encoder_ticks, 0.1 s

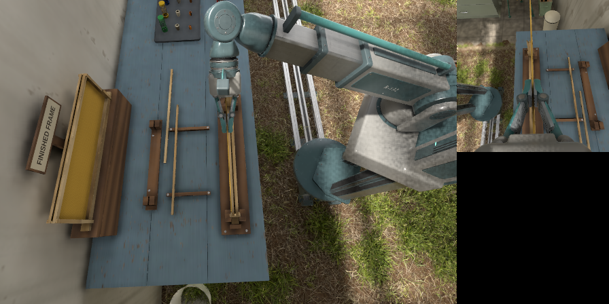R joints -25 110 95 91 44 -107 100, 527 394 291, -32 58 -75, 87 49 0, 2. Torso joints 615. Base. Camera 408 602 792, 16 -28 -95, -90 -45 -2
1759,3294,95,91,2547,834,3191,2,615,0,0,2048

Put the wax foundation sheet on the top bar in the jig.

1760,3284,88,84,2546,838,3184,0,615,0,0,2048
